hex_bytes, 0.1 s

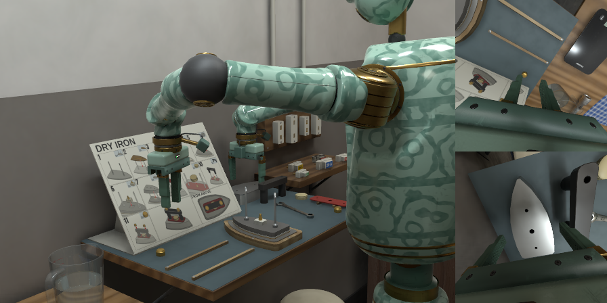R 51 465 1765, -1 100 -1, 76 0 -65, 110. L -143 373 1241, 1 100 0, -44 0 -90, 36. Base. Camera 525, -1 21 98, 100 3 0

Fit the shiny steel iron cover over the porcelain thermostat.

7FA7FC850800800800000800800800800800800AD5800800800
